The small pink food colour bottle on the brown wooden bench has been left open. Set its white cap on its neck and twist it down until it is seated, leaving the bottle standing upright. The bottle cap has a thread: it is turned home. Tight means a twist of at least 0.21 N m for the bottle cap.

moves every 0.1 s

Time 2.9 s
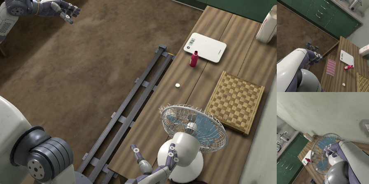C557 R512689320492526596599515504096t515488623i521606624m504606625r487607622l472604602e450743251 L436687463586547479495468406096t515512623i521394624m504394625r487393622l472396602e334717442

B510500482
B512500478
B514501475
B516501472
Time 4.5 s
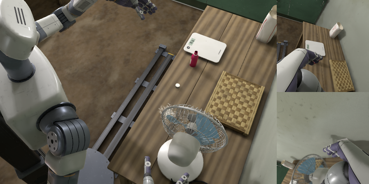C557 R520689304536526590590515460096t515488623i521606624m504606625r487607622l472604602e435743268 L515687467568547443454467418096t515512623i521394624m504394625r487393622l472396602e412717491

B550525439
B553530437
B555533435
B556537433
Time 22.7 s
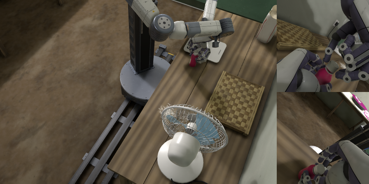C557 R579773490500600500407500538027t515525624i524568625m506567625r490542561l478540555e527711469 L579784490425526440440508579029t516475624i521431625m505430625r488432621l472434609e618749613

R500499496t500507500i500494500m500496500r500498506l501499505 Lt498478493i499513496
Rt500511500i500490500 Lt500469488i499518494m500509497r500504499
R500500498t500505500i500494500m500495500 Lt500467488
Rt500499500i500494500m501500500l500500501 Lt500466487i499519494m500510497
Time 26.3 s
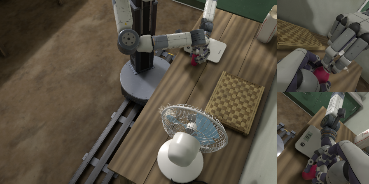C557 R579772491500600501550499586010t516534624i523556624m504564625r490543556l478542551e490720456 L578784490424527440440508580018t515470623i521438624m504435624r488433621l472434609e618749613

Lt500486497i499505499m500504499
Rt503530485i498490496m503476488 Lt499493499i499502500m500501500l501503500
Rt498519491i497487495m503495499 Lt499500500i500503500r500499501l500501500
Rt498511495i497487495m501505505 Lt499506502i500501500m500499501
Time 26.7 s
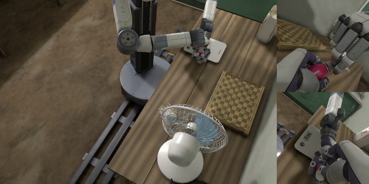C557 R578772491500600500551500586000t519551619i523557625m505543616r490543556l478542551e489720456 L579785490425527440440508579009t515463622i521440624m504437624r488434621l473435609e618749613

Rt496486506i500500501m501514509r500498507l501498506 Lt500507502i500500501
Rm501514508 Lt501503501
Rr500498506
Rt498493502r500500502 Lt501500500
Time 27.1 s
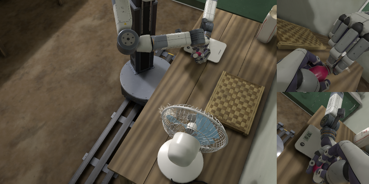C557 R578772491500600500551500586002t516540624i523557626m506557625r490541563l479540557e489720456 L579785490425527440440508579015t515467624i521438625m504437624r488434621l472435609e618749613

R500498500t499495501r500500502l500500502 Lt500501501
R500495500t499495501r500500502 Lm500500501
R500490499t498495501r500500502l500500502 Li501500500
R500486499i500501499m500501500 Li500501500m500501501
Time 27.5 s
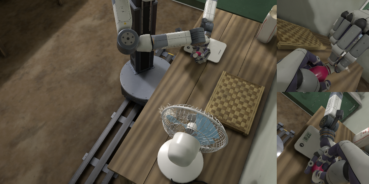C557 R578770491500600500551500586007t515535625i523557626m506557625r490541565l479539559e489719456 L579784490425527440440508579016t515469625i521438625m504437625r488434621l472435609e618749613

R499486499503501498500t500488500i500513500m500513501r500499501 Li500501500
R498490498508503494500t501485500i500517500m500517501r500499501 Lt500499500
R496495495512504491500m500514500
R494496492514505489500
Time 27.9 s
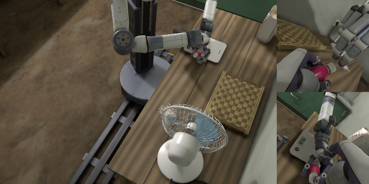C557 R578766490509599511553486583037t515521625i523573626m506573625r490540566l479539559e484720456 L579784490425527440440508579016t515469625i521438626m504438626r488434621l472435609e618749613

R493497490515505488500
R492499489516506488500
R492502488516506488500
R491504487516506488500
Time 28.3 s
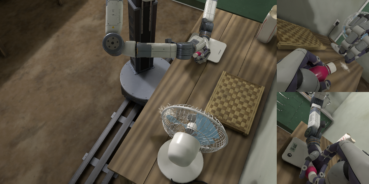C557 R575765486526592530555461573040t515519625i523574626m506574625r490540566l479539559e473728460 L579785490425527440440508579016t515469625i521438626m504438626r488434621l472435609e618749613

R492505487515505488500
R492506488515505488500
R493508490515506488500
R494509492516506488500
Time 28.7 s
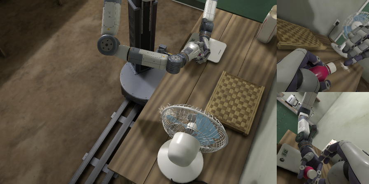C557 R573767483543578545552438559040t515519625i523574626m506574625r490540566l479539559e466736467 L579785490425527440440508579016t515469625i521438626m504438626r488434621l472435609e618749613

R496510495514505489500
R499509498512504491500
R500506500508503494500
hold
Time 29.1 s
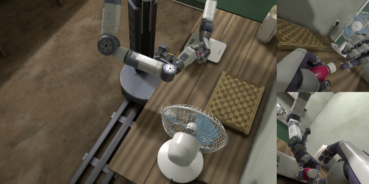C557 R573770482553566552547425547040t515519625i523574626m506574625r490540566l479539559e465743474 L579785490425527440440508579015t515469625i521438626m504438626r488434621l472435609e618749613

hold
R501501500t500502500i500498500m500499500
R503505501502500501500m500498500
R505510503505499501500
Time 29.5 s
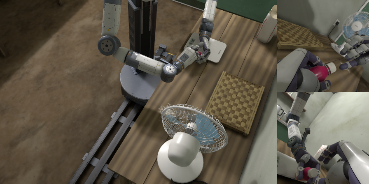C557 R573771482553565554547424545037t515521625i523572626m506573625r490540566l479539559e466744474 L579785490425527440440508579015t515469625i521438626m504438626r488434621l472435609e618749613

R507514506508499501500
R508515507508499500500
R508512507505500500500
R506508506
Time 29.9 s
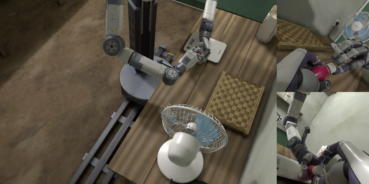C557 R576776485553560560547421539036t515521625i523572626m506572625r490540566l479539559e471747477 L579785490425527440440508579015t515469625i521438626m504438626r488434621l472435609e618749613

R503505504
R502503502
hold
hold
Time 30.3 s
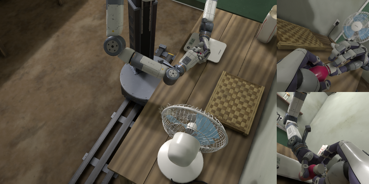C557 R577777486553560560547421539036t515521625i523572626m506572625r490540566l479539559e472747477 L579785490425527440440508579015t515469625i521438626m504438626r488434621l472435609e618749613

R500500500
Rt500511500i500494500m500489500
hold
Rt500506500i500494500m500495500
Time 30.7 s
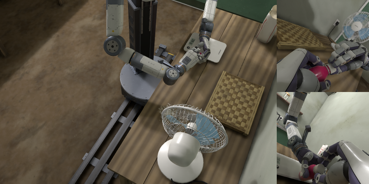C557 R577777486553561560547421539021t515529625i523567626m506564626r490540566l479539559e472747477 L579785490425527440440508579015t515469625i521438626m504438626r488434621l472435609e618749613

Rt500504500i500494500m500497500
Rt500507498i500496499m500496499
Rt501517495i499493498m500491497r500500497l500500498
Rt501519493i499493497m499490496l501500497
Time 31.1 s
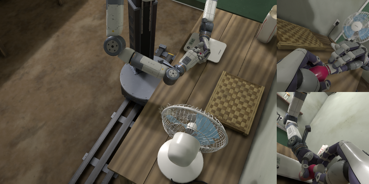C557 R577777486553561560547421539016t516532624i523563625m507563626r490540564l478540558e472747477 L579785490425527440440508579015t515469625i521438626m504438626r488434621l472435609e618749613

Rt501515495i499494498m499491496r500500497
Ri499493498m499490496r500500497l501501498
Rm500490496r500500497l500500498
Rt501515495l500500498
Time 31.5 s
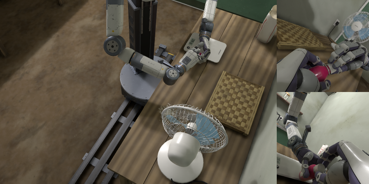C557 R577777486553561560547421539016t516532624i523563625m506563625r490540561l479540555e472747477 L579784490425527440440508579015t515469625i521438626m504438626r488434621l472435609e618749613

Rr500500497l500500498
hold
Ri499493498r500501497l500501498
Li500501500
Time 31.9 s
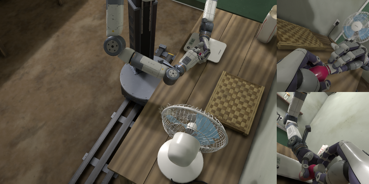C557 R577777486553561560547421539016t516532624i523563625m506563625r490540558l479541553e472747477 L579785490425527440440508579015t515469625i521438626m504438626r488434621l472435609e618749613

Lt500501500i500499500m500499500r500499500l500499500
Rt500516495m500490496r500501499l500501499 Lt500504500i500497500m500496500r500496500l500496500
Ri499492498l500501499 Lt500506500i500494500m500494500r500494500l500494500
Rt500517495r499501499l500501499 Lt500516500i500483500m500485500r500484500l500485500
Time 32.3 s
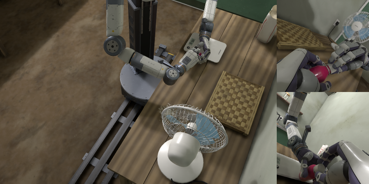C557 R577777486553561560547421539016t516532624i524563625m506563625r490541557l478542551e472747477 L579785490425527440440508579024t515473625i521434626m504433626r488429621l473430609e618749613

Rr499501499 Lm500486500r500488500l500487500
Ri499493498 Lr500494500
Rt501515495i499494498r500501499 Ll500497500
Rt501514496i499495498m500492497
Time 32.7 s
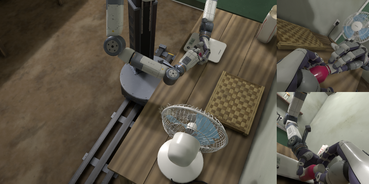C557 R577777486553561560547421539016t515532624i524563625m506563625r490542556l478542551e472747477 L579785490425527440440508579050t515485625i521420626m504420626r488420622l473418609e618749613

Rt500513496
Rt500512497i499496499r500501500
Lt500505500i500495500m500495500r500495500l500495500
R499497499500500501500t501513496i499495499 Lt500507500i500494500m500493500r500493500l500493500
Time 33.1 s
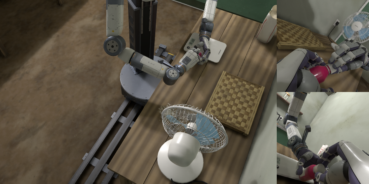C557 R577777486553561560547421539016t515531625i524563625m507563625r490543556l478542551e472747477 L579785490425527440440508579055t515488625i521418626m504418626r488418622l472415609e618749613

R498494499498500502500
R498492499495500505500
R498492499491500507500t500511497
R498492499489500509500
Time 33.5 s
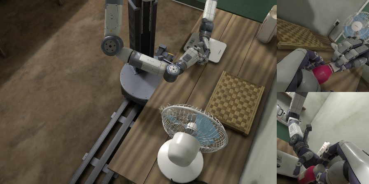C557 R576774485548569554553428545016t515532624i524563625m507563626r490543556l478542551e469744474 L579785490425527440440508579063t515492625i521414626m504413626r488413622l472411609e618749613

R499493500488500510500
R499494501489500510500i499496499
R499495501489500510500
R499496501489500510500 L499500499
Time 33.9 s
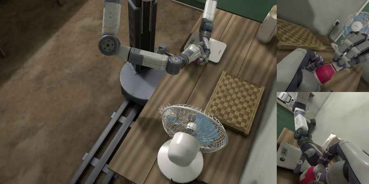C557 R575773485538582543562443555016t515531624i523563626m507563626r490543556l478542551e467738468 L579785490425527440440508579063t515492625i521414626m504413626r488413622l473411609e618749613

R500496501489500510500 L498500498
R500496501489500510500 L497500498499500501500
R500496501488500510500 L497500498
R500497502488500509500 L498500498
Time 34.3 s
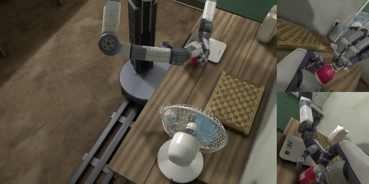C557 R575772485526592529568462562016t515531624i523563625m507563626r490543556l478542551e468730462 L578785489424525440439508579063t515492625i521414626m504413626r488413622l473411609e618749612

R500497502489500509500 L498500498
R501498502489500510500 L498500498500500501500
R501498503489500510500 L497500498
R501499503489500510500 L498500498499500501500
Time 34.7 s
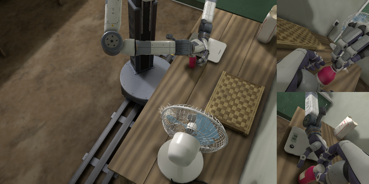C557 R574771485513598515572480567016t515531624i523563625m507563626r490543556l478542551e471723457 L577784488424525440439507579063t515492625i521414626m504413626r488413622l473411609e617750612

R501499503489500509500 L498501498
R501499503490500508500 L498500498
R501499503492500507500 L497500498
R501500502495500505500 L497500498500500501500
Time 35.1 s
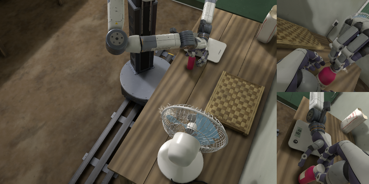C557 R574771486502600503573497568016t515531624i523563625m507563626r490543556l478542551e477717454 L576785487424524439439508579063t515492625i521414626m504413626r488413622l473411609e617751611

R501500501496500504500
L499500499
L499500499499500500500
hold
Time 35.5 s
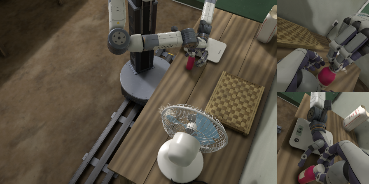C557 R575771486500600500573500568016t515531624i523563625m507563626r490543556l478542551e479716454 L576785487424523439439508579063t515492625i521414626m504413626r488413622l473411609e616751610

L500500500
hold
Rt501510497
hold
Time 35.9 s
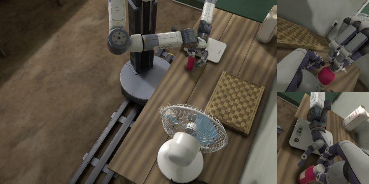C557 R575771486500600500573500568017t516531625i523563625m507563626r490543556l478542551e479716454 L576785487424523439439508579063t515492625i521414626m504413626r488413622l473411609e616751610

R499500499501500499500
R498500497503500499500
R498501495504500498500t500512497i500496499
R498501495505500498500
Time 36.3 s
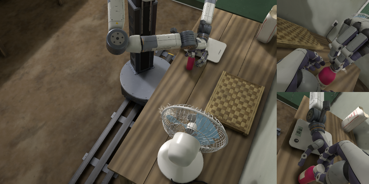C557 R574772485502600504573496568016t516531625i524563625m507562626r490543556l478542551e477717454 L576785487424523439439508579063t515492625i521414626m504413626r488413622l473411609e616751610

R498502495504500498500
R498502496503500499500t500511497 L499500499
Rt500505499i500499500m500497499 L498500498
Rt500499500i500501500m500501500 L498500497t500498500i500501500m500502500r500502500l500501500
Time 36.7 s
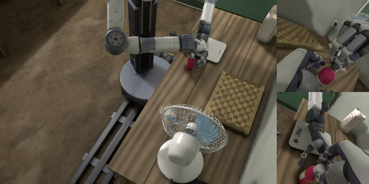C557 R574772484503600507573493568017t516531625i524563626m507563626r490543556l478542551e476718455 L575785487424523439439508579063t515492625i521414626m504413626r488413622l473411609e616751610

R500501501497500501500t500497500i500503500m500503500 L499500497t500496500i500503500m500505500r500505500l500504500
R501501502493500503500t500495500i500505500m500504500 L499500498l500504500
R501501502493490503500t500492500i500508500m500508500r500499502l500499501 L499500498t500500499i500499500m500500499l500503500
R501499501496477502500t499494500i500505500r500498506l501498505 L499500498t500489499i500505499m500503499
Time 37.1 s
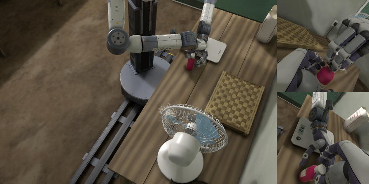C557 R573772484500600500568500574030t516524625i524570626m507569626r490542557l478541552e478717454 L575785486424523439439508579058t515489624i521416626m504417625r488418622l473416609e615752609

R500500500499462500500m500504500r500499504l500499503 L499500498t500499500i500501500m500501500
R501500500500454500500r500497504l501498505 L499500498t501489500i500506500m500505500
R501500500500449500500r500498504l501499504 L499500498t500504500i500499500m500500501
R501500500500447500500l501499504 Lm500499500
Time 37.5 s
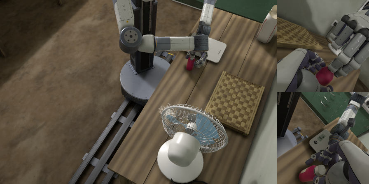C557 R574772484500600500513500599034t515522625i524571626m507572626r490539563l479539558e492715455 L574785485424523439439508579048t515483624i521420625m504420626r488418622l473416609e615752609

R500500500500448500500t500501500 Li500498500
R500500501500447500500r500500502
R500499500500447500500l500500501
R500500500500448500500r500501501
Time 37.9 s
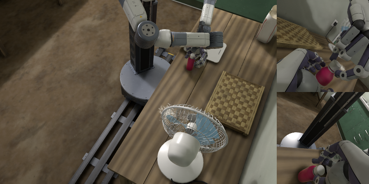C557 R573772484500600501446500584033t515523625i524571626m507572626r490539565l479539559e510711459 L574785485424523439439508579054t515488624i521419626m504418625r488418622l473416609e615752609

R500500500499448500500r500501501
R500500500499447500500
R501500500499453500500
R500500500500461500500
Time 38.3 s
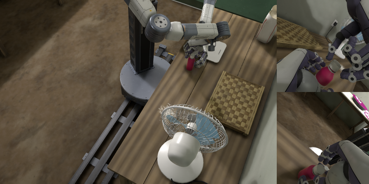C557 R574772484500600500406500533033t515523625i524571626m507572626r490540566l479539560e522706464 L574785485424523439439508579054t515488624i521419626m504418625r488418622l473416609e615752609

R500500500500475500500
hold
hold
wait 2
R500500499t500502500i500499500m499499500 Lt500493500i500506500m500506500r500506500l500505500
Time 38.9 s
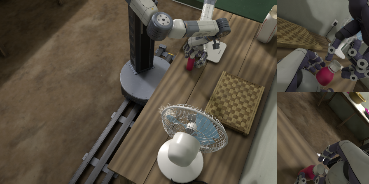C557 R574772484500600500402500518033t515523625i524571626m507572626r490540566l479539560e524704465 L574785485424523439439508579054t515488624i521419626m504418625r488418622l473416609e615752609

Rt500507499i499497500m499496499r500500499l500500499 Lt500487500i500512500m500512500r500512500l500511500
Rt500502500i500499500m500499500r499500500l501500500 Li500512500m500512500r500512500l500511500
Ri500499500m500498500r499500500 Lt500495500i500503500m500501500r500506500l500506500
Rr500500501 Lt501482496i500509498m500503499r500504500l500504500
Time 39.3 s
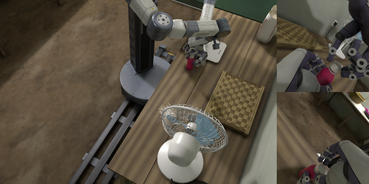C557 R574772484500600500402500518028t515526625i524569626m506569625r490540566l479539560e524704464 L574785485424523439439508579034t515478624i521428626m504429626r488430622l473427610e615752609

Ri500499500 Lt503466488i499517495m500508497
Lt505460482i499523492m500511496
L500501499t504464485i499522493r500507498
L500502500t503466486i500524492m500513496l500504500
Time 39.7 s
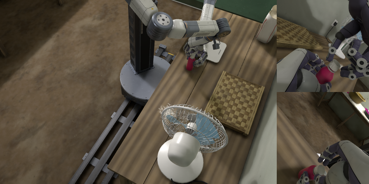C557 R574772484500600500402500518028t515525625i524568626m506568626r490540566l479539560e524704464 L574785485424523439439508579030t516473623i520428625m504428625r488430622l473429610e615752608

L500502500t502469488i500523493m500512497
L500503501t501472490i500519495m500510497r500505499
Lt501476492i499516496m501508498r500504499
Rt500506500i500489500m500489500 Lt500477493i499517496
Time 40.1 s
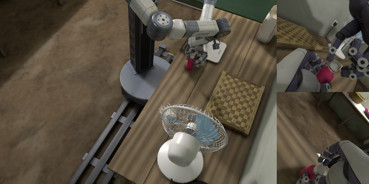C557 R574772484500600500402500518028t515525625i524568626m506568626r490540566l479539560e524704464 L574785485424522439439509579030t516474624i521428625m504429625r487431621l473433610e615753608

hold
Rt500506500i500493500m500494500 Lt500476492
Rt500509497i499495498m500497498r500500499 Lt500475492
R501500500t502526490i498488495m499490494r500500497l500500498 Lt500473491i500518495
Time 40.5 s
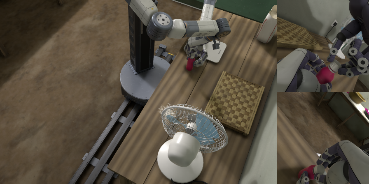C557 R574772484500600500402500518017t515528625i524561626m506561626r490540566l479539560e524704464 L574785485424522439439509579031t516475624i521428625m505429625r487432621l473433610e615753608

Rt504538482i496481492m499482490l500500497 Lt500472490i500519495m500509497
Rt505540480i496479491m499481490r500500497 Lt500471490
Rt505541479i496478490m499480489r500500497l501500497
Rt505540479r500500497
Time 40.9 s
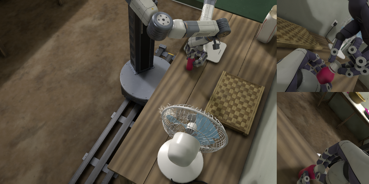C557 R574772484500600500402500518013t516531624i526559625m507561625r490540563l479539557e524704465 L574785485424522439439508579030t516475624i522429626m505429625r487432621l473433610e615753608

Rt504538481i494480491r500500497l501501498
Rt502535483i491485493m496483491r500500497l500500498
Rt501530487i492487495m496485493l500500498 Lt499472490i499518495m500508498
R500499499500506500500t502528488m497486493r500501497l500500498
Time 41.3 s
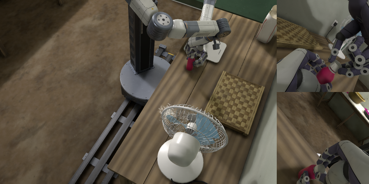C557 R574772484500600500402500518014t516531624i524560625m507561625r490540560l479540554e524704465 L574785485424522439439508579030t516475624i522429626m505429625r487432621l473433610e615753608

R499500500500514500500t503527489l500501498
R499500500500519500500 L500503500t499473491r501504499
R499499500500520500500
R499499501500519500500t506528489m500485493r499501499l500501499
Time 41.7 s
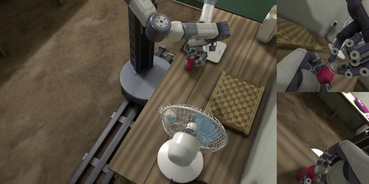C557 R573772484500600500408500538014t512531624i523559625m505561625r490541557l479540552e522706464 L574785485424522439439509579031t516475624i522429625m505429625r488431621l473433610e615752608

R500500501500518500500
R500500501500512500500t509529489i498487495l500501499 L500503500501500500500
Rt511529489r500502499
hold
